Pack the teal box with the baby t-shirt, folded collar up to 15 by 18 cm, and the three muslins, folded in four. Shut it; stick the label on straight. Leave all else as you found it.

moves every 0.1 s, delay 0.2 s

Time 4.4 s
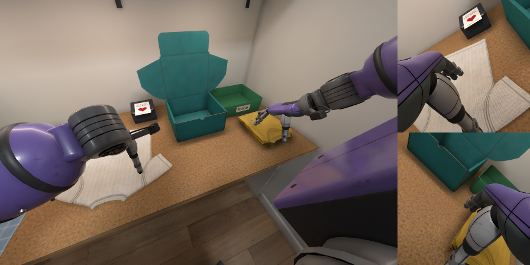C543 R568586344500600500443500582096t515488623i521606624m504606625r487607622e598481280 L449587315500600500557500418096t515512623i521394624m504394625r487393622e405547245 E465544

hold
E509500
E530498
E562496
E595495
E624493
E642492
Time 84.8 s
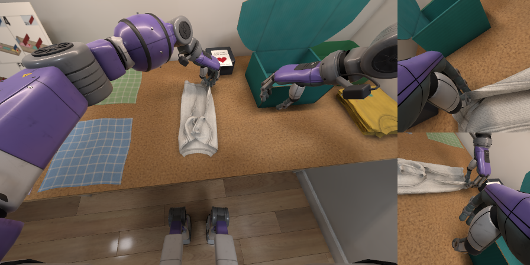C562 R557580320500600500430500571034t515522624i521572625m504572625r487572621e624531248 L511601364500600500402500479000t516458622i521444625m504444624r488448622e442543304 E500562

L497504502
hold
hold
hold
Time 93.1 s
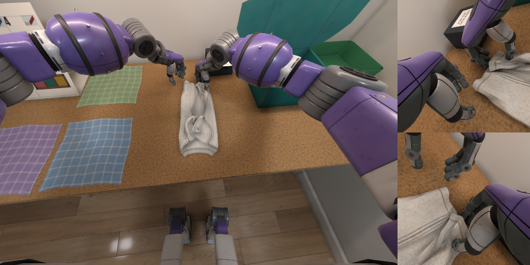C562 R505608369503600494450507587036t515521624i521572625m504573625r487572621e570551299 L478598368500600500447500415036t515478624i521428625m504427625r487427621e413535295 E500562

R501501499t500501500m500499500r500498500
Rt500502500r500496500
R502501498t500507499i500497500m500498500
R502501498t501512498i500493499m500497499r500497500
R501501498t501513498i500492499m500496499
R501501498t500511498i500493499m500496499r500497500
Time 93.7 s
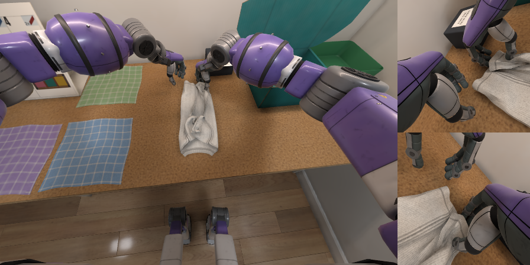C562 R506608369503600494450507587031t516525624i521571625m504571625r487569621e570551299 L478598368500600500447500415036t515478624i521428625m504427625r487427621e413535295 E500562

R501501497t500508498i500495499m500496499r500497500
R501500498t500506499i500496500m500496500r500496500
R501500498t500505499i500497500m500496500r500497500e503497501
R501500498i500497499r500497500 Le500496501
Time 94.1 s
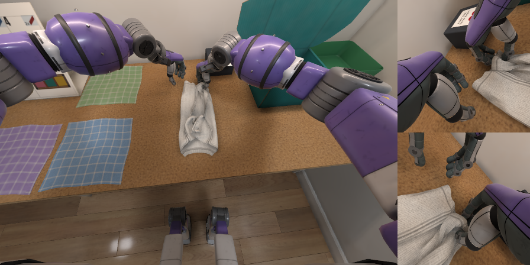C562 R506608368503600494450507587013t516537622i521563624m504566624r487565621e571552298 L478598368500600500447500415036t515478624i521428625m504427625r487427621e413535295 E500562

R502500498t500504499i500496499m500497500r500497500
R502500498r500497500
R501501498t500503499i500497500m500498500
R500501498t500503500i500496500m500498500r500498500
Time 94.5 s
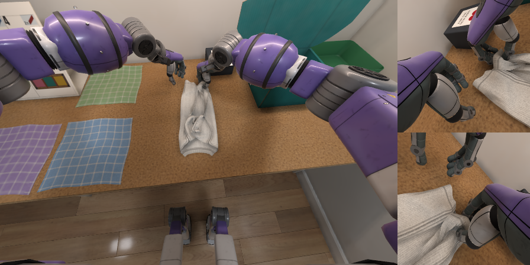C562 R507607367503600494450507587006t516540621i521560624m504562624r487561622e573550298 L478598368500600500447500415036t515478624i521428625m504427625r487427621e413534295 E500562

Rt500503499
Rt500504499i499496499m500497500r500498500
Rt501505499i499495499r500498500
hold
Rt501505499m500498500r500498500
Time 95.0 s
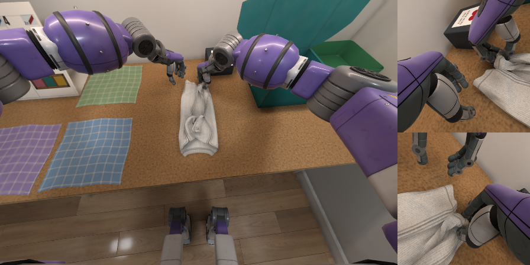C562 R507607366503600494450506587003t516541621i521559624m504560624r487558622e573551298 L478598368500600500447500415036t515478624i521428625m504427625r487427621e413534295 E500562

Rt501506498i500494498m500497499r500498500
hold
Ri500493498r500498500
Rt501506498
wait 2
Rt501507498
hold
Rm501498500
Ri500493498
L501500501
R501501500t501507497m500498499r500499500 L506500502499499501500
R502500499i499492497 L513501503
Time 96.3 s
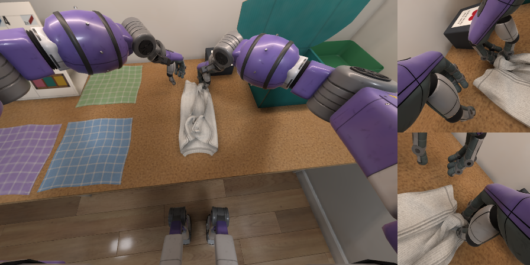C562 R507607366503600494450506587001t516542622i521559625m504557624r487554622e573551298 L478598368500600500447500415036t515478624i521428625m504427625r487427621e413534296 E500562

R503500499 L519501505498499501500
R504500500 L519502505497499502500
R504499500 L516503504497499502500
R504499499i500493498 L512505503497500502500
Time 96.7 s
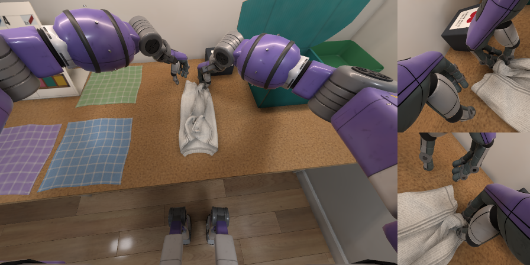C562 R507607366503600494450507587001t516542622i521559625m504556624r487554622e574551298 L482598369499600498448498415036t515478624i521428625m504427625r487427621e418534298 E500562

R503499499 L507510501
R503499500 L503514500
R502499500 L500515500
R501499500 L500512500
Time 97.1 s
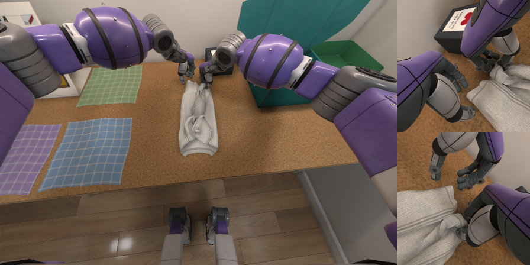C562 R509607366503600494450507587001t516542622i521558625m504556624r487553622e575550297 L488601370497600494448493415036t515478624i521428625m504427625r487427621e425535301 E500562

R501499500 L501508500
L501506500
L500505500
L500504500
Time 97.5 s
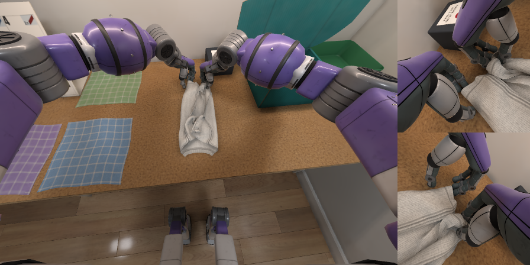C562 R510606366503600494450507587001t516542622i521558625m504556624r487553622e576550297 L488606370497600494448493415036t515478624i521428625m504427625r487427621e426538301 E500562

L500503500
hold
hold
L499501499t500499500r500504500
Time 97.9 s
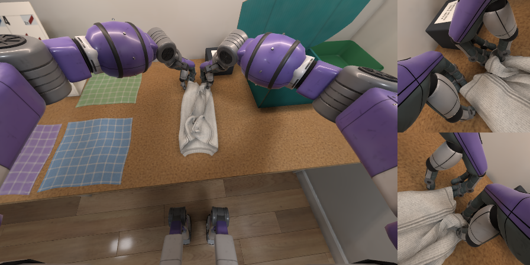C562 R510606366503600494450507587001t516542622i521558625m504556624r487553622e576550297 L488607370497600494448493415035t515478624i521428625m504428625r487427621e426539301 E500562

L498501498t501494499i500502500m500502500r500505500
L498501498t501488498i500506499m500503499
L498501497t501486497i500508499m500504499
L499501497i500507499m500504499r500502500
L499500498t500493499i500505500m500504500r500503500
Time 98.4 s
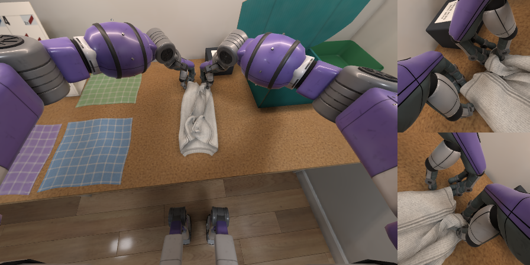C562 R510606366503600494450507587001t516542622i521558625m504556624r487553622e576550297 L487607370497600494448493415025t516470623i521431625m504430625r487432621e425539300 E500562

L498500498i500504500m500503500r500503500
L498500498t500497500i500504499m500503500r500503500
L498500498t500496499i500504499m500504500r500504500
L499500498i500504499r500504500
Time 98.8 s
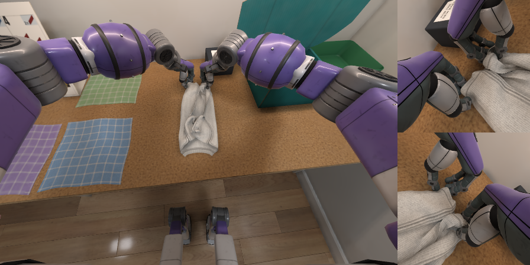C562 R510606366503600494450507587001t516542622i521558625m504556624r487553622e576550297 L487607368497600494448493415011t516462621i521437624m504434624r488435621e424539300 E500562

L499500498m500503500
L499500498t500498500i500502500r500502500
L499500498t500498500i500502500m500502500r500502500
L499500498t500497500m500502500
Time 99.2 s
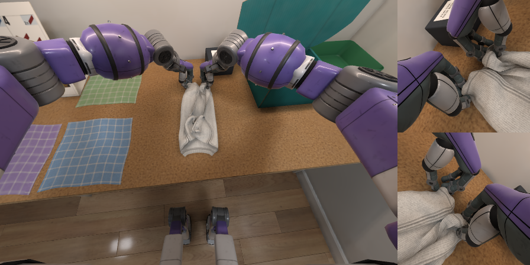C562 R510606366503600494450507587001t516542622i521558625m504556624r487553622e576550297 L486607368497600494448493415003t516458621i521442623m504438624r488439621e423539300 E500562

Li500503500m500502500r500502500
Lt500497499m500502499r500502500
Lt500496499i499504499m500503499r500503500
hold
hold
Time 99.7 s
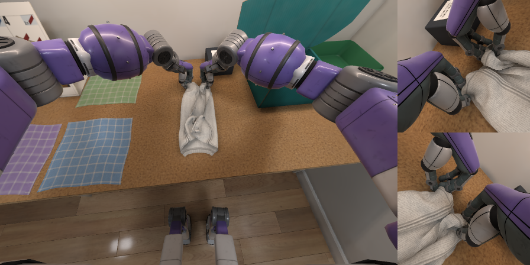C562 R510606366503600494450507587001t516542622i521558625m504556624r487553622e576550297 L486607367497600494448493415000t516457621i521443624m504441624r488443621e422539299 E500562

Li500505499
Lt501495499r500501500
Lm500502500
Li500505498r500501500
Lt500494498i500506498m500503500r500501500
Lr500502500
Li499507498
Lt500494498
Lm500501500
Lt501493498i500507498
R500500499 L500500499r500501500
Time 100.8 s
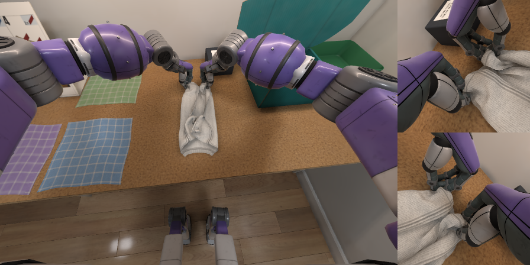C562 R510606366503600494450507587001t516542622i521558625m504556624r487553622e576550297 L486607367497600494448493415000t515456622i520443625m504446624r488447621e422539299 E500562

R500496496 L500495496t501492497i500508497e497492500
R501491492 L500490493m500501500r500501500e494490499
R501485488 L500485489
R501483485500499500500 L500483485
R501483483 L500481483
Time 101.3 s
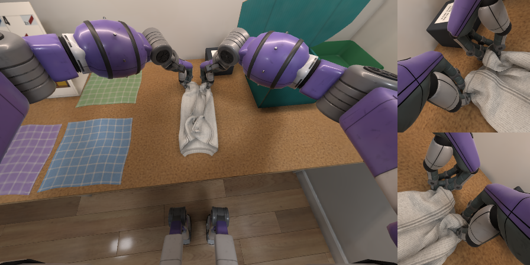C562 R510604363503600494450507587001t516542622i521558625m504556624r487553622e578550297 L486605365496600494448493415000t516456622i521443625m504446624r488448621e421536299 E500562

R501483483500498501500 L500482482501502499500
R501483483501498501500 L500483482
R500484482501498501500 L500484481501502499500
R500485481501498500500 L500483481501502500500
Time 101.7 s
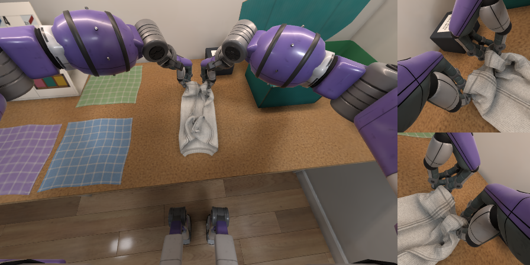C562 R510597356503600495449505586001t516542622i521558625m504556624r487553622e583547295 L486597358497600496447495415000t516456622i521443625m504447624r488448621e415533297 E500562

R501485481501497500500e512492495 L500484480501502500500
R501486481501497501500e512492495 L501486480501503499500
R501487480501497501500 L501487479
R500488479500497501500 L500487478500502499500e488491492
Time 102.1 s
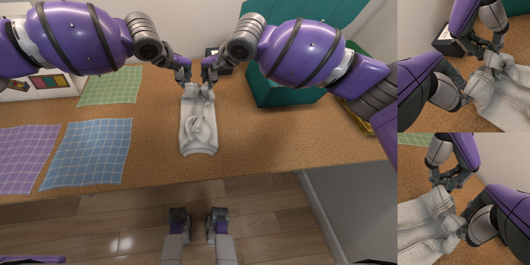C562 R511590349502600498446503584001t516542622i521558625m504556624r487553622e588545293 L486591350498600497445497417000t516456622i521443625m504447624r488448621e410530294 E500562

R501488479500497501500 L500487478501502499500
R501489478501497501500 L500489478501503499500
R501490479 L500490479
R501492483501498500500 L500492482500502499500
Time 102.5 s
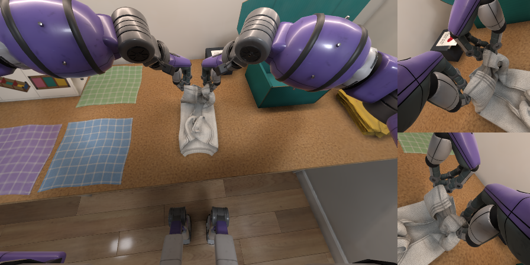C562 R511585340501600499442501582001t516542622i521558625m504556624r487553622e593543290 L486585341499600499442499419000t516456622i521443625m504447624r488448621e405527290 E500562

R500495488500498500500 L500495487
R500498494 L500498494500501500500
hold
L500500500
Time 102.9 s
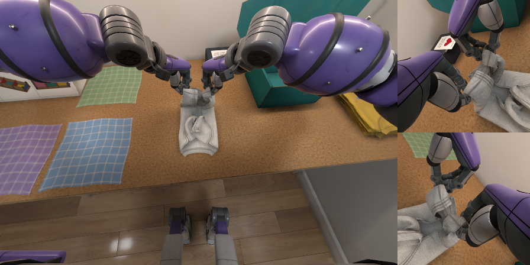C562 R511582333500600500440500580000t516542622i521558625m504556624r487553622e596542288 L486582334500600500440500420000t516456622i521443625m504447624r488448621e401526288 E500562

hold
hold
R500500494501499501500 L500500494
R500501488501498501500 L500501488501501499500
R501502482502498502500 L500502482502503498500
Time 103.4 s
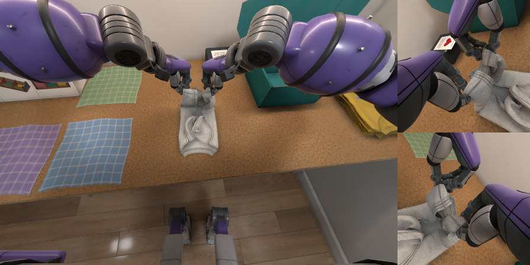C562 R511582333500600500440500580000t516542622i521558625m504556624r487553622e597542288 L486582334500600500440500420000t516456622i521443625m504447624r488448621e401526287 E500562

R501503479502497502500 L500503478503504498500
R501504477502497502500 L500504477503503498500
R501505478502497502500 L500504478502503498500e491502491
R501506479502496502500e511501489 L499505479501504498500
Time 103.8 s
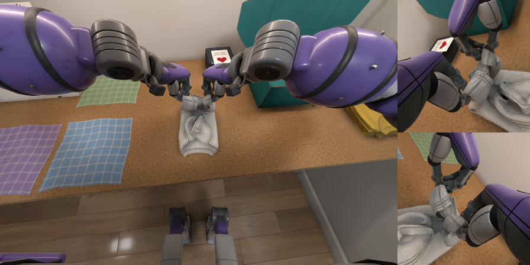C562 R511583325497600503437496577000t516542622i521558625m504556624r487553622e600544285 L486583326502600503436504423000t516456622i521443625m504447624r488448621e398527284 E500562

R502507479502495501500 L499506479501505498500
R502508479501495501500 L500509479501505499500
R501509479501495501500 L500510479501505499500
R501511480501495501500 L500511480501505499500
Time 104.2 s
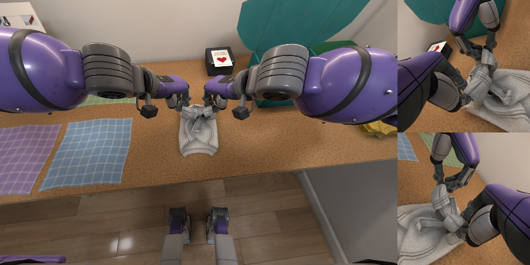C562 R512586317495600506433492573000t516542622i521558625m504556624r487553622e604545280 L486585317506600505432508427000t516456622i521443625m504447624r488448621e394529280 E500562

R501512481501495501500 L500511482501505499500
R501510486500496501500 L500510485501504499500
R501507490500497501500 L500508489500503499500
R501504495500498500500
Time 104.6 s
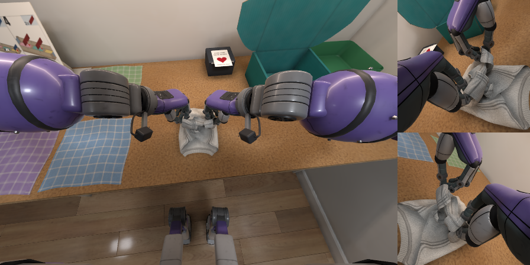C562 R512590308493599507428490568000t516542622i521558625m504556624r487553622e608547275 L486590309507600507427510432000t516456622i521443625m504447624r488448621e391533277 E500562

hold
L500500500
hold
hold
hold
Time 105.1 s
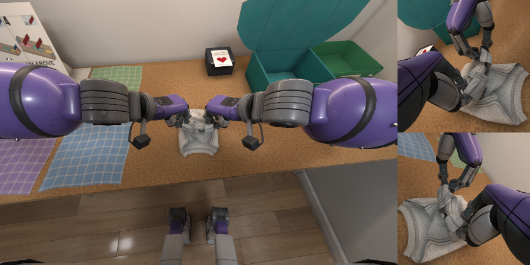C562 R512592306492599507426490566000t516542622i521558625m504556624r487553622e609548273 L486591307508599507426510433000t516456622i521443625m504447624r488448621e391534275 E500562

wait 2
R500500501 L500500501
R500500502 L500500502 B498500500
R500500504 L500500504 B496500500
R500500505 L500500506501500500500 B494500500
R500500507 L500500507 B492500500
R500500510 L500500509 B491500500
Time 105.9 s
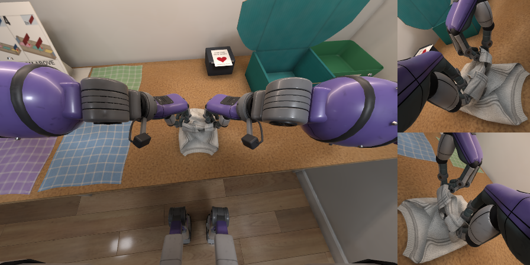C562 R512592307492599507426490566000t516542622i521558625m504556624r487553622e609548273 L486591308508599506426510433000t516456622i521443625m504447624r488448621e391534275 E500562

R500500511 L500500511 B489500500
R500500513 L500500513 B488500500
R500499513 L500500513e503494505 B486500500
R500499514 L500499514 B486500500
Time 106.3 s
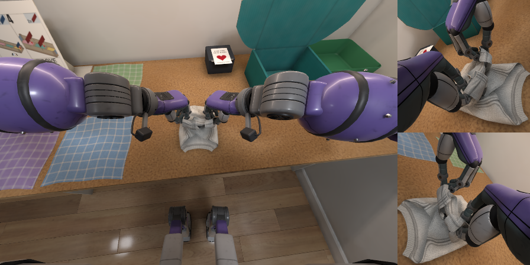C562 R512592311492599507426490566000t516542622i521558625m504556624r487553622e608548274 L486592312508599507426511433000t516456622i521443625m504447624r488448621e391534276 E500562

R500500515 L500500515 B485500501
R500500517e497496505 L500500517 B484500501
R500500516e498495505 L500500516 B483500500
R500500516 L500500516 B483500500
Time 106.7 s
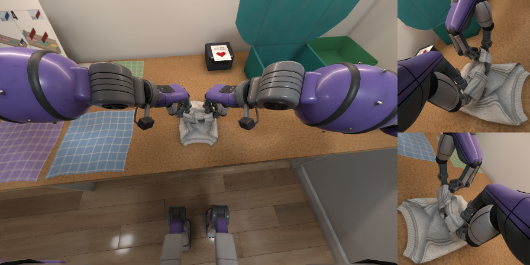C562 R512591317492599507426490566000t516542622i521558625m504556624r487553622e606547276 L486591318508599507426511433000t516456622i521443625m504447624r488448621e393532279 E500562

R500500516 L500500516 B484500500
R500499517 L499499517 B484500500
R500500516 L500500516 B484500500
R500500514 L500500515 B485500500
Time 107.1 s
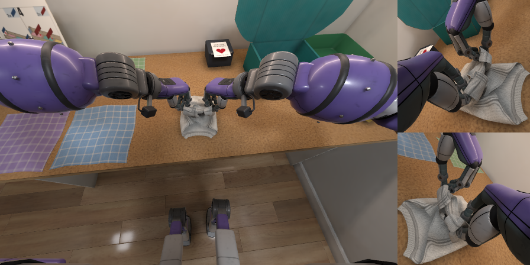C562 R512592324492599507426490566000t516542622i521558625m504556624r487553622e605546279 L486592325508599507426511433000t516456622i521443625m504447624r488448621e395531281 E500562

R500500514 L500500514 B486500500
R500500513 L500500513 B487500500
R500500512 L500500512 B488500501
R500500510 L500500510 B490500501
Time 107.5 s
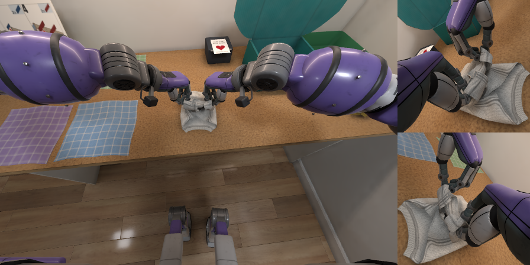C562 R512592331492599507426490566000t516542622i521558625m504556624r487553622e603546281 L486591331508599507426511433000t516456622i521443625m504447624r488448621e397531283 E500562

R500500509 L500500509 B491500500
R500500507 L500501507 B493500500
R500500505 L500500505 B495500500
R500500503 B497500500
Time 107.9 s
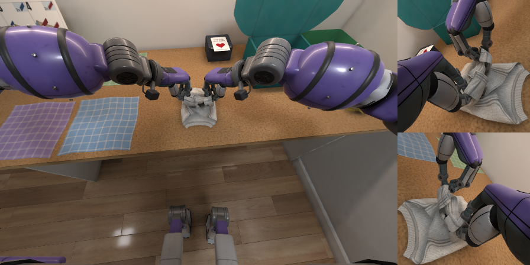C562 R512592335492599507426490566000t516542622i521558625m504556624r487553622e601546283 L486592336508599507426511433000t516456622i521443625m504447624r488448621e398530285 E500562

L500500502
hold
hold
hold
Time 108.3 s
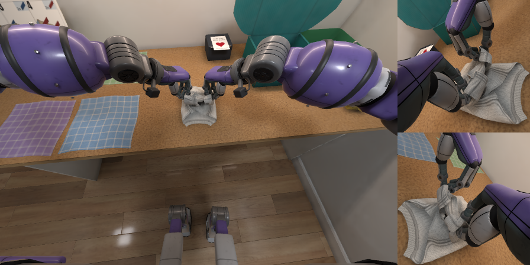C562 R512592336492599507426490566000t516542622i521558625m504556624r487553622e601546283 L486592337508599507426511433000t516456622i521443625m504447624r488448621e399530285 E500562

hold
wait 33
R500501498503501499500 L500502498503499501500
R500503495507502499500 L500503495507498502500
R500504492510503498500 L500504492510498502500
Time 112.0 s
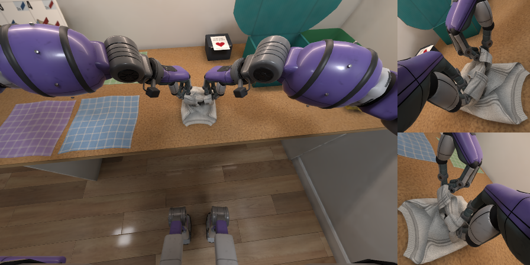C562 R512592336493599507426490567000t516542622i521558625m504556624r487553622e601546283 L486592337508599508426511433000t516456622i521443625m504447624r488448621e399530285 E500562

R500505491512503498500 L501505491512497502500
R500506491513504497500 L501506491513497502500
R500507491513504497500 L501507492513497503500
R500507492513503498500 L500507493513497502500
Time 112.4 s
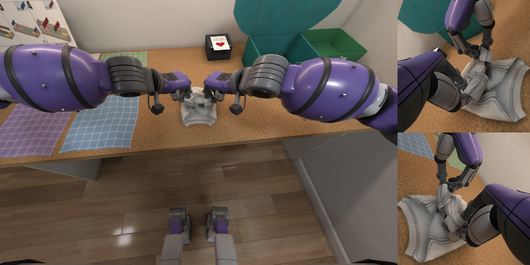C562 R512593334496597523428481567000t516542622i521558625m504556624r487553622e602549280 L486593334504597523428519433000t516456622i521443625m504447624r488448621e397535283 E500562

R500507492513503499500 L500507492513497501500
R500508492513502500500 L500508492513498501500
R500509492514502500500 L500509492514498500500e500520491
R501510493514502500500 L500509493514499499500
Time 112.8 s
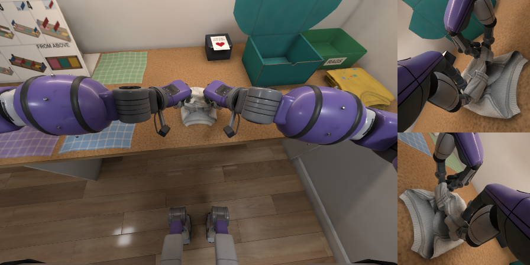C562 R513596331500591541431470566000t516542622i521558625m504556624r487553622e603556276 L486596332501591541431530434000t516456622i521443625m504447624r488448621e396544280 E500562

R501510493513501500500 L500509493513499499500
R500508494511501500500e500513488 L500509494511499500500
R500505497508501501500 L500506496508499500500
R500503499
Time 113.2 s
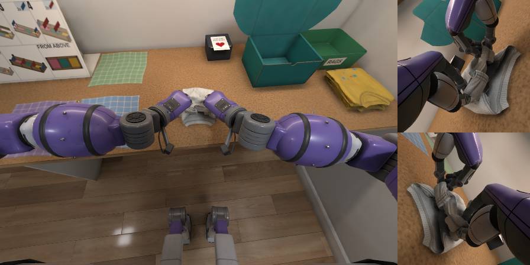C562 R513600329500582557433458561000t516542622i521559625m504556624r487553622e603565269 L486600329500582557432542440000t516456622i521443625m504447624r488448621e396553275 E500562

R500501500501500500500 L500501500
R500500500
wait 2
R501502498502500500500 L499502498502500500500
R502504496504500500500 L498503496504500500500
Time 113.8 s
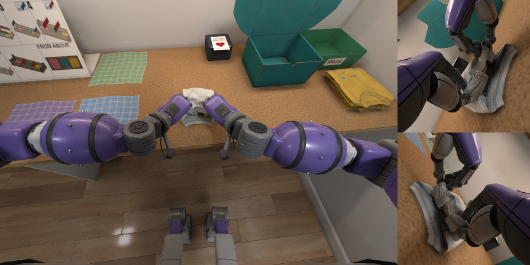C562 R513601328500579561434454559000t516542622i521559625m504556624r487553622e603567267 L486601329500579561433545442000t516456622i521443625m504447624r488448621e397556274 E500562

R503505494505500500500 L498504494505500500500
R503503495505500500500t500507498 L498504494505500500500
R503502496t500504499i499494498m500499500r500501500 L497503496t500497499i499506498m500499500r500499500
R502501497t500496502i500499500m500503501r500506500 L497501498t500504501i500502500m500496501r500495500
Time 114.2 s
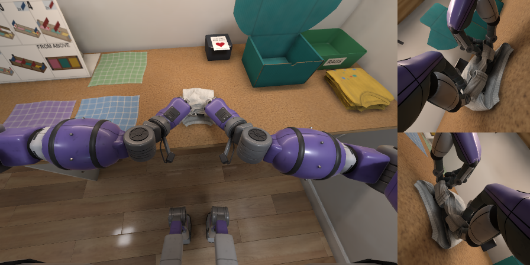C562 R514602327500575566434451556000t516542622i521559625m504556624r487553622e603569264 L486602327500575566433549444000t516456622i521443625m504447624r488448621e396558272 E500562

R502500498t499491502i500502500m500505501r500508500 L497499498t500511502i500497500m500492501r500491500
R502499498t499490502i500503500 L497499498t500510502i500498500m500495501r500493500
R503499498t500490501i500506500m500505500r500506500 L498499498t500511501i500493500m500493500r500492500
R503499498t500496500i500502500m500502500r500502500 L498500498t500504500i500497500m500498500r500497500
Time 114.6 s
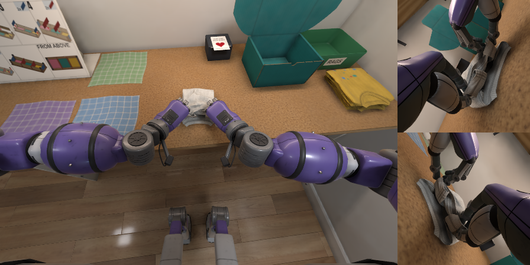C562 R515602325500574567434450556008t515536624i521560625m504560625r487560621e604569262 L484602326500574567433549445006t515462624i521442625m504441625r488442621e395559270 E500562

R503499498t500495500i500505500m500505500r500505500 L498500498t500507500i500494500m500494500r500494500
R502500498t500498500i500502500m500503500r500503500 L497499498t500503500i500498500m500497500r500498500
R502500498t500494500i500506500m500506500r500506500 L497499498t500506500i500494500m500494500r500494500
R502500498t500496500i500504500 L498500498
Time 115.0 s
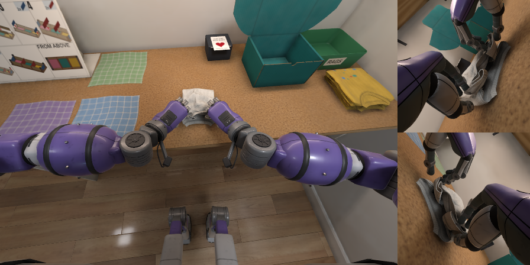C562 R516602324500574567434450556021t515529624i521565625m504565625r487565621e605568261 L484602325500574567433549445020t515471624i521436625m504436625r488435621e394558269 E500562

hold
hold
hold
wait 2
R499498494 L500498494
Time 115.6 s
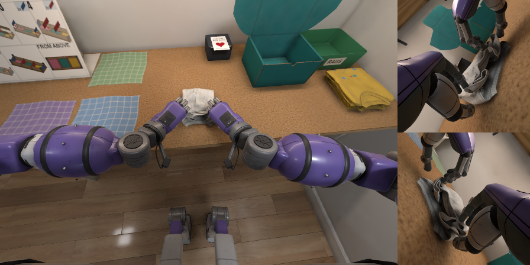C562 R516602324500574567434450556030t515525624i521569625m504570625r487570622e606568260 L483602325500574567433549445029t515475624i521431625m504431625r487430621e394558268 E500562

R499495488499500500500 L501495488
R500489486496500500500 L499490486496500500500e496493500
R503484489493500500500 L497485490492500500500e493484503
R505480494489500500500 L495480495489500500500e492478504
